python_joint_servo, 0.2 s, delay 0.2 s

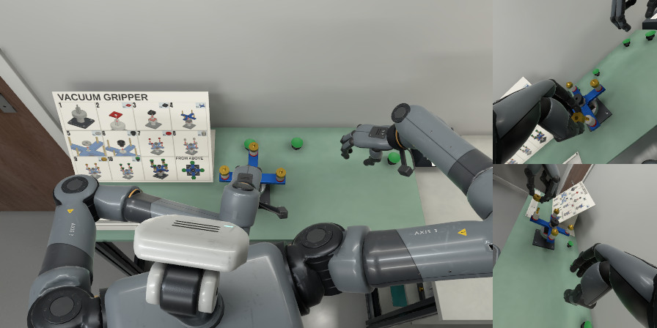R joints 51 134 -77 123 152 -41 -73, 357 -455 211, 1 0 -100, 71 71 1, 36, tips 17 21 123, 26 73 125, 6 73 125, -13 40 67. L joints 67 16 -82 128 30 -103 96, 330 -158 205, -1 0 -100, -94 34 1, 18, tips 16 -27 123, 25 -61 125, 6 -62 125, -14 -43 57. Torso joints 747. Camera -40 -46 1141, 43 -12 -89, -26 -97 0
right.servo_j([0.898, 2.334, -1.345, 2.152, 2.658, -0.715, -1.271])
right.gripper.move(0.036)
right.move_thumb(0.017, 0.021, 0.123)
right.move_index(0.026, 0.073, 0.125)
right.move_middle(0.006, 0.073, 0.125)
right.move_ring(-0.013, 0.040, 0.067)
left.servo_j([1.170, 0.281, -1.423, 2.236, 0.525, -1.791, 1.682])
left.gripper.move(0.018)
left.move_thumb(0.016, -0.027, 0.123)
left.move_index(0.025, -0.061, 0.125)
left.move_middle(0.006, -0.062, 0.125)
left.move_ring(-0.014, -0.043, 0.057)
torso.move(0.747)

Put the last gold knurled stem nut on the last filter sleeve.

right.servo_j([0.900, 2.334, -1.347, 2.150, 2.660, -0.716, -1.274])
right.move_index(0.026, 0.074, 0.125)
right.move_ring(-0.013, 0.040, 0.066)
left.servo_j([1.160, 0.288, -1.444, 2.185, 0.500, -1.712, 1.645])
left.gripper.move(0.003)
left.move_thumb(0.018, -0.041, 0.121)
left.move_index(0.024, -0.054, 0.123)
left.move_middle(0.006, -0.055, 0.123)
left.move_ring(-0.013, -0.043, 0.056)
